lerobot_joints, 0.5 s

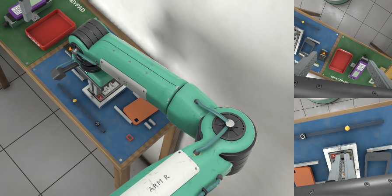R joints 87 25 -97 102 -94 83 -85, 543 -48 33, 0 0 -100, 30 96 0, 7. L joints 105 43 -89 109 104 -97 67, 532 176 233, 0 0 -100, 0 100 0, 110. Torso joints 553. Camera 122 -379 919, 46 19 -87, 48 -87 6
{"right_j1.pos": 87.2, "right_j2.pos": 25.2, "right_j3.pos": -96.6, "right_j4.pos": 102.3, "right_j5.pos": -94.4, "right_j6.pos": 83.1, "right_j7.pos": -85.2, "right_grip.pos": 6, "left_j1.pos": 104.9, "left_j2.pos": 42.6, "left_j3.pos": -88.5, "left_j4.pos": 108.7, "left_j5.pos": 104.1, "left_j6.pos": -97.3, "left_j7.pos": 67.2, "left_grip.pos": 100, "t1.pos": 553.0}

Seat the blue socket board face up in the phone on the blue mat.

{"right_j1.pos": 86.9, "right_j2.pos": 25.4, "right_j3.pos": -96.6, "right_j4.pos": 102.3, "right_j5.pos": -94.6, "right_j6.pos": 82.8, "right_j7.pos": -85.4, "right_grip.pos": 6, "left_j1.pos": 104.9, "left_j2.pos": 42.6, "left_j3.pos": -88.5, "left_j4.pos": 108.7, "left_j5.pos": 104.1, "left_j6.pos": -97.3, "left_j7.pos": 67.2, "left_grip.pos": 100, "t1.pos": 553.1}
